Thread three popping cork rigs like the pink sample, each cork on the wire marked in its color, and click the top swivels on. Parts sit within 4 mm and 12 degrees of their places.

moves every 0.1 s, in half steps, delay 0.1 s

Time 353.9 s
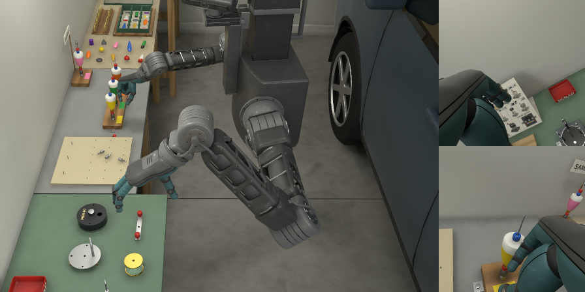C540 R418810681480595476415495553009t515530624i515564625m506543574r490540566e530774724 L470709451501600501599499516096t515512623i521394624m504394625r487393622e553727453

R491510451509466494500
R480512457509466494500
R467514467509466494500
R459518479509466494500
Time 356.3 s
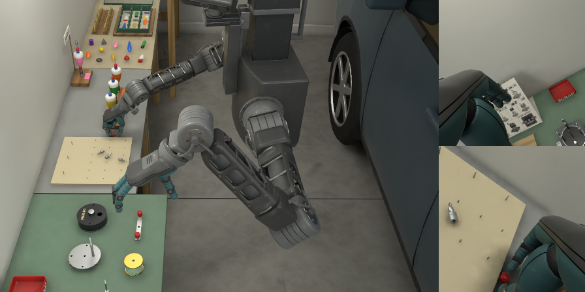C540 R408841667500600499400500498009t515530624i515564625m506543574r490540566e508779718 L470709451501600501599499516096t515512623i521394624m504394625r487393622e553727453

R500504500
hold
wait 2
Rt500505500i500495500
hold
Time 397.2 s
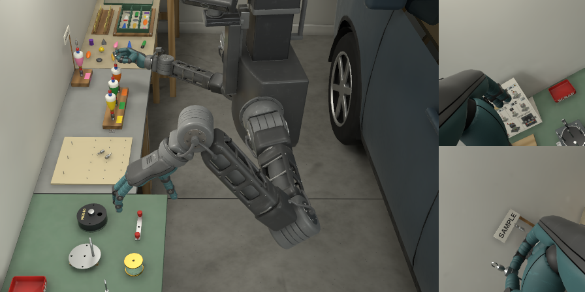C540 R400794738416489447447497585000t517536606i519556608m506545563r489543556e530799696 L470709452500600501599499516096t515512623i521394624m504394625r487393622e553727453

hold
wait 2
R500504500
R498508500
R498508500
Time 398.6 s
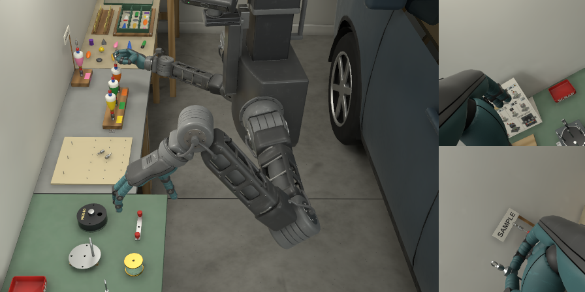C540 R400795738416489447447497585000t517536606i519556608m506545563r489543556e529799695 L470709452500600501599499516096t515512623i521394624m504394625r487393622e553727453

R490494500
hold
hold
hold
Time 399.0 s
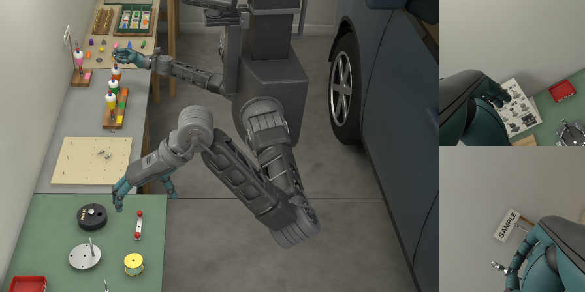C540 R399794738416489447447497585000t517536606i519556608m506545563r489543556e529799696 L470709452500600501599499516096t515512623i521394624m504394625r487393622e553727453

hold
R498502500
R500504500
R500506498
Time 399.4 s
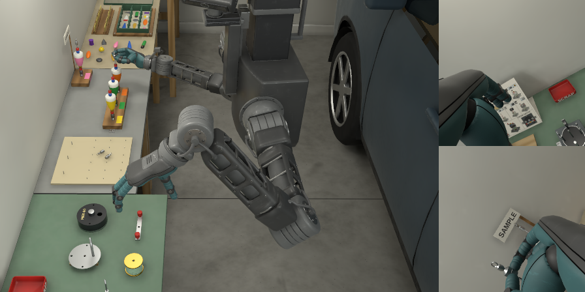C540 R399795738416489447447497585000t517536606i519556608m506545563r489543556e529799696 L470709452501600501599499516096t515512623i521394624m504394625r487393622e553727453

R500506500
R500506500
R500504500
R500504500
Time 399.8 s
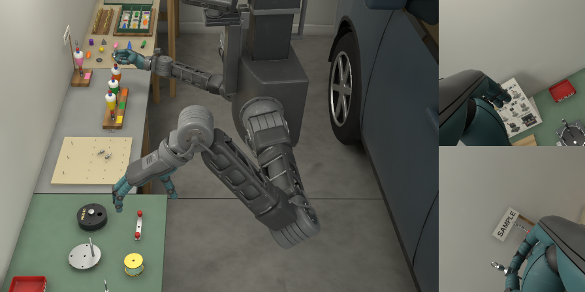C540 R399796738416489447447497585000t517536606i519556608m506545563r489543556e528800695 L470709452501600501599499516096t515512623i521394624m504394625r487393622e553727453

hold
Rt501511495i503486490
hold
hold
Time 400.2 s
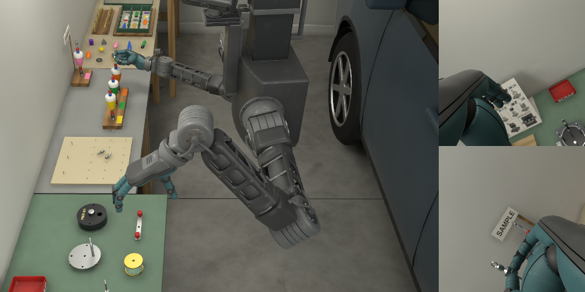C540 R399796738416489447447497585000t517536606i519556608m506545563r489543556e528800695 L470709452501600501599499516096t515512623i521394624m504394625r487393622e553727453

hold
hold
R498498498
hold
hold
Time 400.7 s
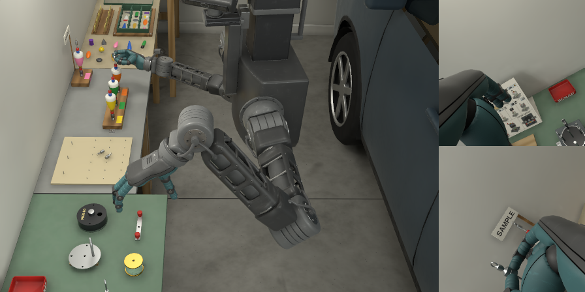C540 R399796738416489447447497585000t517536606i519556608m506545563r489543556e528800695 L470709452501600501599499516096t515512623i521394624m504394625r487393622e553727453

R498504500t503518490i504482485
R498508500t503521488i504480483
R500510498t503522487i505479483
R500510498
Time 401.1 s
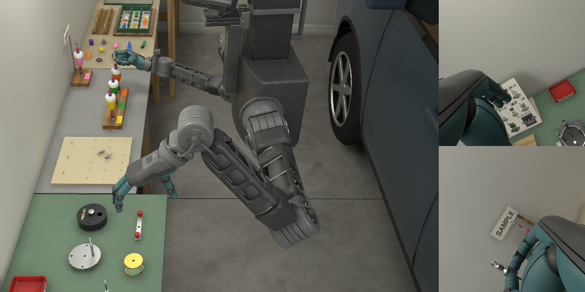C540 R399797738416489447447497585000t517536606i519555608m506545563r489543556e527800694 L470709452501600501599499516096t515512623i521394624m504394625r487393622e553727453

R500510498
R500512498
R499514496
R499516496
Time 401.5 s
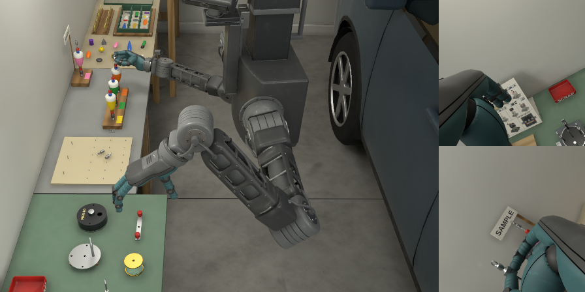C540 R399797738416489447447496585000t518536607i519555608m506545563r489543556e527800693 L470709452500600501599499516096t515512623i521394624m504394625r487393622e553727453

R499516496
hold
hold
R501510496t500512494i502488492
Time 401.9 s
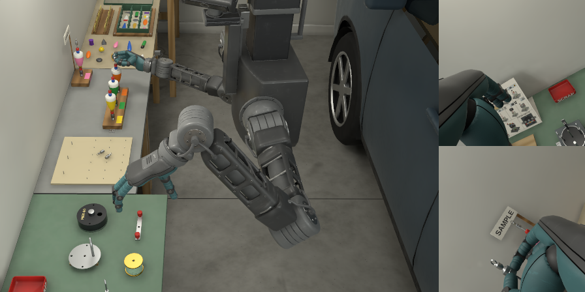C540 R399798738416489447447496585000t519536606i519555608m506545563r489543556e527800693 L470709452500600501599499516096t515512623i521394624m504394625r487393622e553727453

R501504496t499500500i500499500e505498505
R499502496t499498500i499502500e503498506
Rt500495501i498504500e500500502
Rt499490501i498511499m500499503r500499502
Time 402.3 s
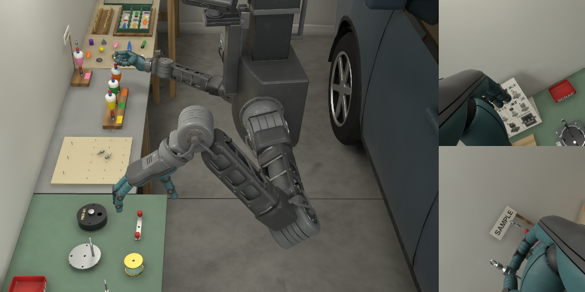C540 R399798738416489447447497585002t519534607i519557608m506545563r489543556e528800694 L471709452501600501599499516096t515512623i521394624m504394625r487393622e553727453

Rt499489501i498511499m500499506r500499505
Rt499496499i499507500r501499505
Rt500501499i500501500m500500506r501499506
Rt500503499m500499505r500499505
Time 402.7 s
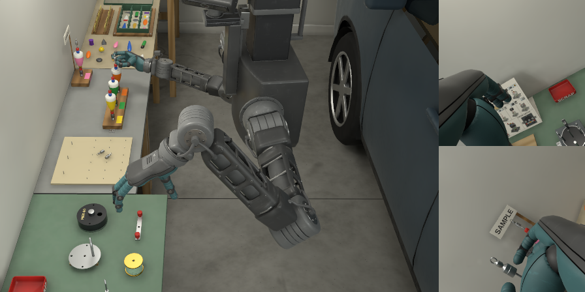C540 R399798738416489447447497585016t518525607i517568607m506544569r490542561e527800694 L470709452501600501599499516096t515512623i521394624m504394625r487393622e553727453

Ri500499500m500499504r500499504
Rm500500503
Rr500500501
hold
R502500502
hold
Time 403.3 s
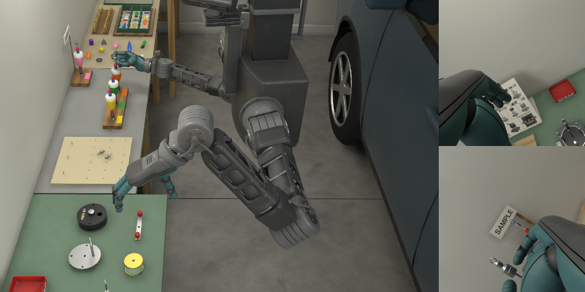C540 R399798738416489447447497585013t518528606i517567607m506544574r490540566e527800694 L470709452501600501599499516096t515512623i521394624m504394625r487393622e553727453

hold
hold
R504500501
R513500504t500503499i501497499m500500499r500500499
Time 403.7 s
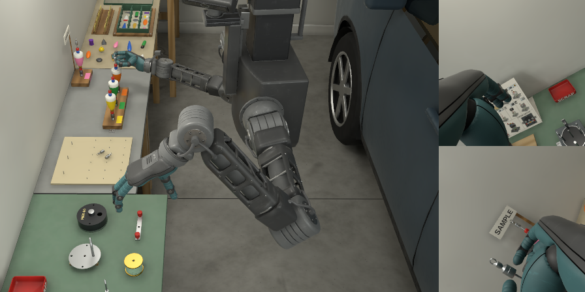C540 R399798738416489447447497585013t518528606i517567607m506544574r490540566e528800694 L470709452501600501599499516096t515512623i521394624m504394625r487393622e553727453

R527500501504498499500t499500500i500500501m500499500r500500501
R540500495511496496500t500502499i500498499m500500499r500500499
R555506480520490488500t500499501i500500501m500500501r500500501
R567510465528486485500e583474519
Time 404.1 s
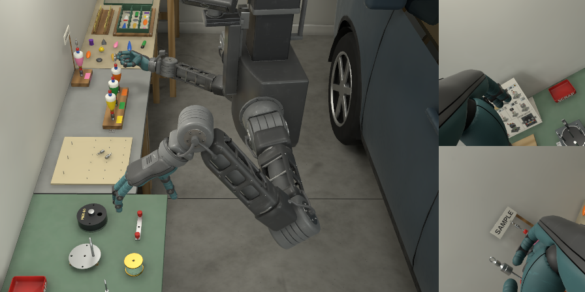C540 R405798737417494445445493583010t517529606i518565607m506543574r490540565e532800694 L470709451500600501599499516096t515512623i521394624m504394625r487393622e553727453

R569514453531484482500
R563516444531484482500
R553518435531482482500
R544518431531482482500
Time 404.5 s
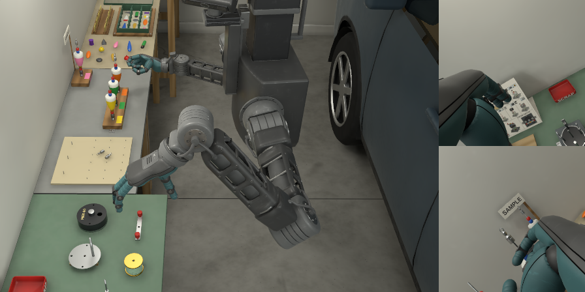C540 R419803727424518438435484574012t517528607i518566608m506544575r490540566e549794697 L470709452500600501599499516096t515512623i521394624m504394625r487393622e553727453

R531518425531482482500
R518520421532484484500e541452535
R507520417531484482500e527438556
R499518419529484482500e507420580
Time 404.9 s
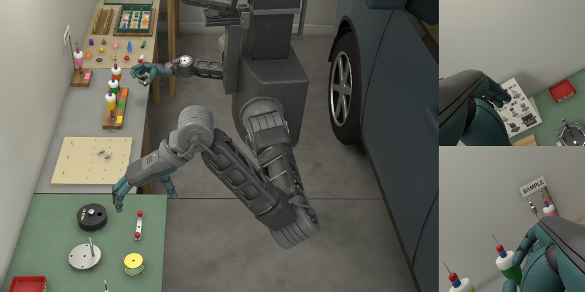C540 R426808711435541436425477562012t517528607i518566608m506544575r490540566e561786702 L470709451501600501599499516096t515512623i521394624m504394625r487393622e553727453

R494512436524486487500e491422581
R492510455517490491500e480436567
R491508465513494492500e475448551
R493504463511492494500e486490513
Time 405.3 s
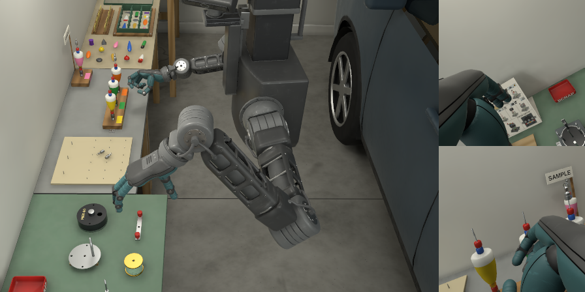C540 R425811698445557439418475551012t517528607i518566608m506544575r490540566e560771717 L470709452501600501599499516096t515512623i521394624m504394625r487393622e553727453

R493504461513492494500e499550464
R485512442520490488500
R476516423527486483500
R468516414531484482500
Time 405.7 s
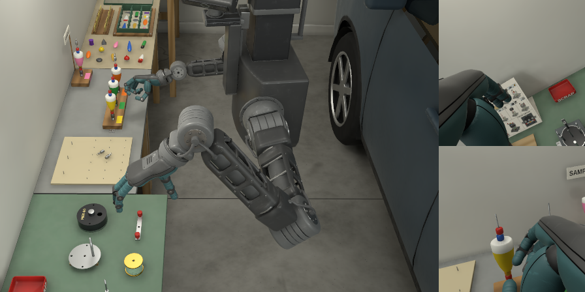C540 R423814688453568443413475542012t517528607i518566608m506544575r490540566e558777713 L471709451501600501599499516096t515512623i521394624m504394625r487393622e553728453

R468516416533484482500
R470518414533484482500
R468520414533484482500
R466522415531484482500
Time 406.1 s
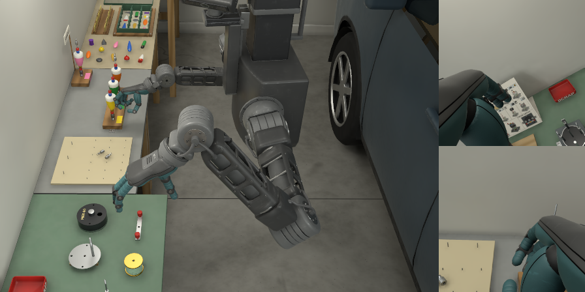C540 R417818671469585457406479526012t517528607i518566608m506544575r490540566e546790705 L470709452501600501599499516096t515512623i521394624m504394625r487393622e553727453

R468524416531484482500
R469526418531482482500
R467528419531482482500
R466536425531484482500
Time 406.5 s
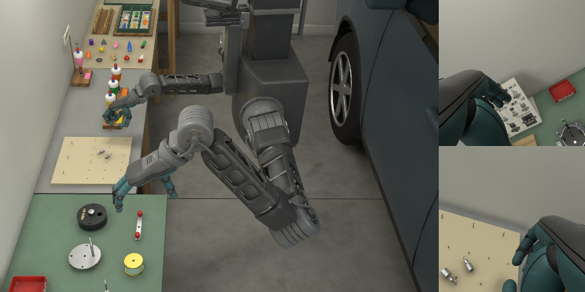C540 R411823654484595475401487511012t517528607i518566608m506544575r490540566e528796701 L470709452501600501599499516096t515512623i521394624m504394625r487393622e553727453

R469544431532484484500
R475546444528486485500
R484540460520488488500
R491532475513492494500
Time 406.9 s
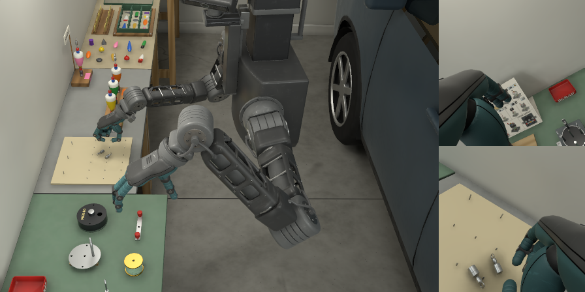C540 R406832642497600495400497499012t517528607i518566608m506544575r490540566e510799693 L470709451501600500599499516096t515512623i521394624m504394625r487393622e553727453

R497524486508496497500
R501512492
hold
R500500502500500500500
